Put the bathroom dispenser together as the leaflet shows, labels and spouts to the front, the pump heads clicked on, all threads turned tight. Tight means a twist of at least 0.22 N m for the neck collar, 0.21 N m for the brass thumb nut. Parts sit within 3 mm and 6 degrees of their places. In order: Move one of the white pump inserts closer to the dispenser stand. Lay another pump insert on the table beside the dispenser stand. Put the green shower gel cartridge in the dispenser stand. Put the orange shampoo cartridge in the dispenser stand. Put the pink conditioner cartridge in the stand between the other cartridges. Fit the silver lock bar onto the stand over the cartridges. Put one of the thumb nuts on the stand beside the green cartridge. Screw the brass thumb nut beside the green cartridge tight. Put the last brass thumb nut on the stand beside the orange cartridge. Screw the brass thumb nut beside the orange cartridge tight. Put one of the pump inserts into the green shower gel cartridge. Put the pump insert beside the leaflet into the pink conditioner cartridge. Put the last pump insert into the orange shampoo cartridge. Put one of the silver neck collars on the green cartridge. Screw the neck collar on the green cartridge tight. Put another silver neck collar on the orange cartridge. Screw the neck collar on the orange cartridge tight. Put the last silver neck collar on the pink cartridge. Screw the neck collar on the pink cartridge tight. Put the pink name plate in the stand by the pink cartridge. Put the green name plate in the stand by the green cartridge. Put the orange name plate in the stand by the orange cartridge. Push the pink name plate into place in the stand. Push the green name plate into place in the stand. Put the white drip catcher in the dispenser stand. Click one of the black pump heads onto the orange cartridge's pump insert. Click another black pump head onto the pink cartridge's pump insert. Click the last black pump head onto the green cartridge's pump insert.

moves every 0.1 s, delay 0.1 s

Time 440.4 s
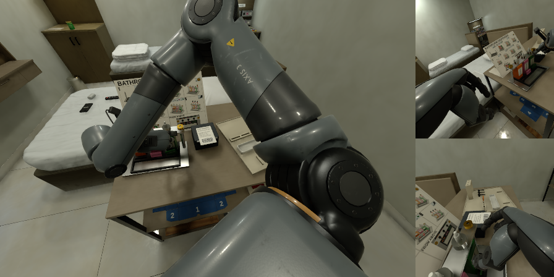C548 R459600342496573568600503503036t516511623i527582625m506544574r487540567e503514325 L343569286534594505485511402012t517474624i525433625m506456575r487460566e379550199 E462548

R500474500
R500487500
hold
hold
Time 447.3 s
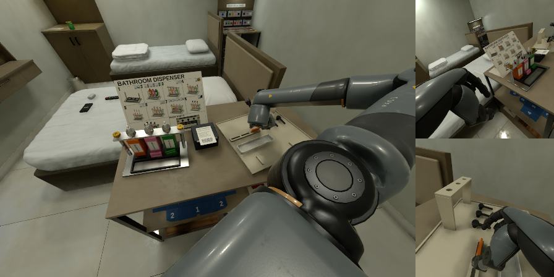C548 R566626384489588545596498527039t516509623i527584625m506544574r487540567e599534306 L342568286534594505485511402012t517474624i525433625m506456575r487460566e378550199 E462548

hold
hold
R501507500499500501500
R501514500499500503500
R501515500e493496510
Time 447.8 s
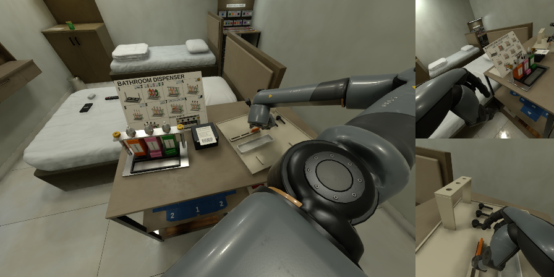C548 R566627384489589545596499527039t516509623i527584625m506544574r487540567e598534306 L342569286534594505485511402012t517474624i525433625m506456575r487460566e379550199 E462548

R500513500
R500512500499500501500
R500510500
R501506499500500500500
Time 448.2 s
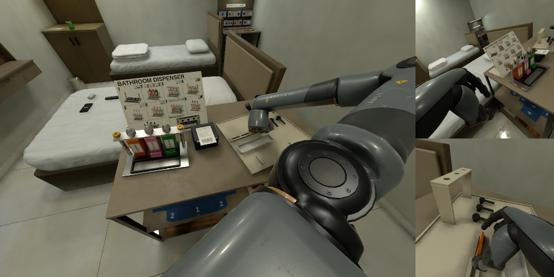C548 R566633384486589544596501527039t516509623i527584625m506544574r487540567e596533310 L343569286534594505485511402012t517474624i525433625m506456575r487460566e379550199 E462548

hold
hold
hold
hold
R499500501
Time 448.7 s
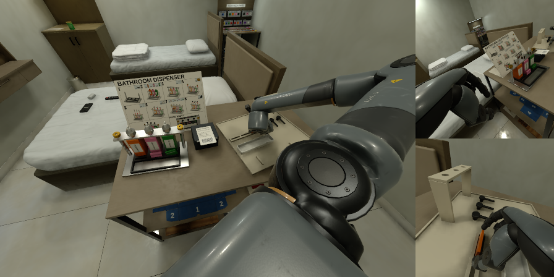C548 R567635384486589544596501527039t516509623i527584625m506544574r487540567e595533311 L342569286534594505485511402012t517474624i525433625m506456575r487460566e379550199 E462548

hold
hold
hold
Rt501505500i500495500
hold
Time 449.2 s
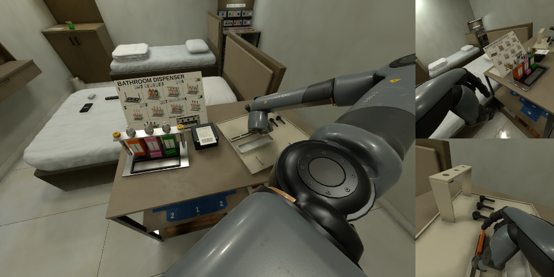C548 R566635384486589544596501527039t516509623i527584625m506544574r487540567e595533312 L342569286534594505485511402012t517474624i525433625m506456575r487460566e379550199 E462548

hold
Rt500503500i500495500
Rt500503500i500495500
Ri500495500
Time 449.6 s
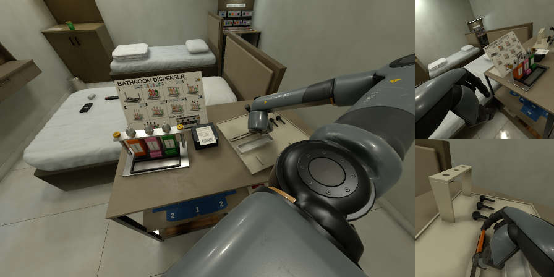C548 R566635384486589544596501527031t517513623i526578625m506544574r487540567e595533312 L342569286534594505485511402012t517474624i525433625m506456575r487460566e379550199 E462548

Rt500501500i500498500
Rt500507500i499492499m500500498r500500498
Rt501514498i499486497m500500497r500500497
Rt501516498i499485497
R498495498t502517497i499484496m500500497r500500497
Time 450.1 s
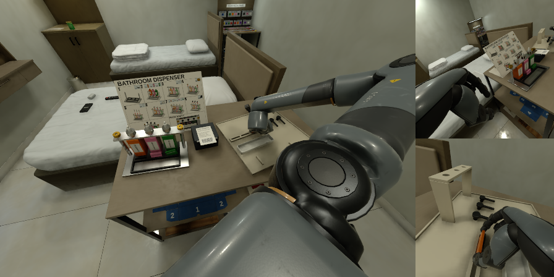C548 R566635384486589544596501527029t516514624i526576625m506544573r487540565e595533312 L342569286534594505485511402012t517474624i525433625m506456575r487460566e379550199 E462548

R495485496i499484497m500500497r500500497
R487480489500501500500m500500497
R474482478499502500500t503516498i499483497m500500497r500500497
R464485471499502499500
